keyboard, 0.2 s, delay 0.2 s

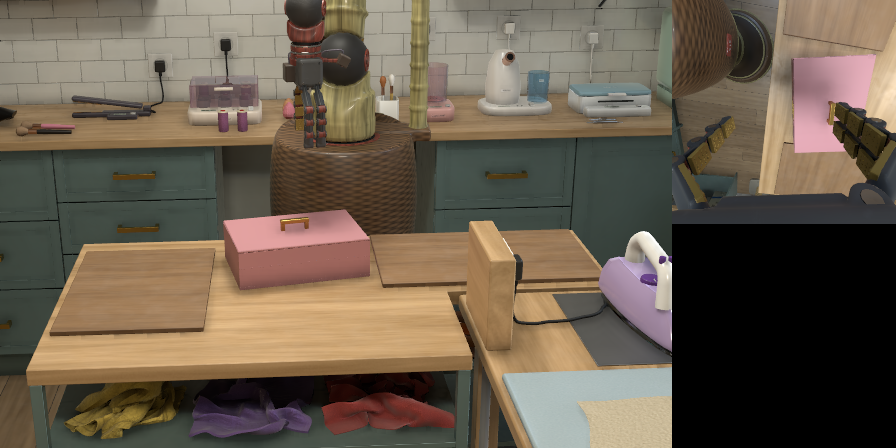R -66 588 2167, -1 100 1, 25 1 -97, 132. Camera 829, 0 34 94, 100 1 0

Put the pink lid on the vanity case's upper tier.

esc
